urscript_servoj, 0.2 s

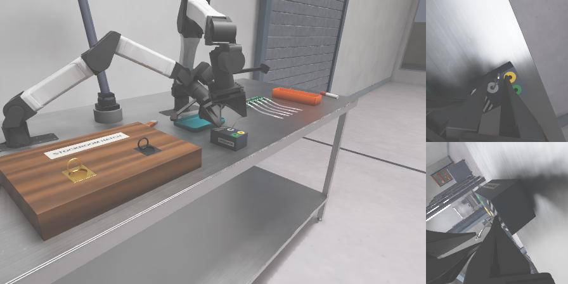R joints 70 59 56 22 143 -33, 401 185 53, 89 11 -44, -46 23 -86, 0. L joints 20 24 83 70 103 -103, 462 234 101, 12 19 -98, 84 -55 0, 21. Camera 992 -404 343, -66 64 -39, 68 73 4
servoj([1.2138, 1.0230, 0.9804, 0.3904, 2.4928, -0.5735]) # right
rq_move(255) # right
servoj([0.3577, 0.4187, 1.4507, 1.2249, 1.7892, -1.8013]) # left
rq_move(185) # left

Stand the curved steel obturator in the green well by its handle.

servoj([1.2144, 1.0230, 0.9840, 0.3832, 2.4968, -0.5735]) # right
servoj([0.3568, 0.4193, 1.4522, 1.2182, 1.7888, -1.8028]) # left
